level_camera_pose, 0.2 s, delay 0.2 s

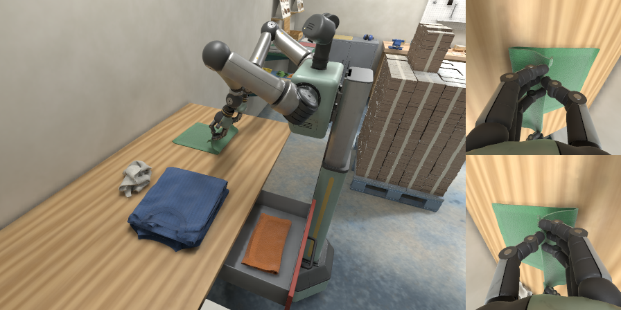R 9 683 1396, -39 91 17, 84 42 -33, 1, tips 0 -7 144, 23 2 144, 0 12 148, -23 3 144. L -68 684 1206, -38 91 16, -84 -42 35, 0, tips 0 5 143, 23 -1 144, 0 -13 148, -23 0 144. Base. Camera 1635, 2 55 83, 100 -3 0
R502671599461591517584542467001t500500500i500500500m500500500r500500500 L483671551462591516416458535000t500500500i500500500m500500500r500500500 B500500500

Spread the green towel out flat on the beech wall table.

R495677602449583522578555470000t500509496m500489497r500500501 L475677555450584522422445531000t500492496m500513495
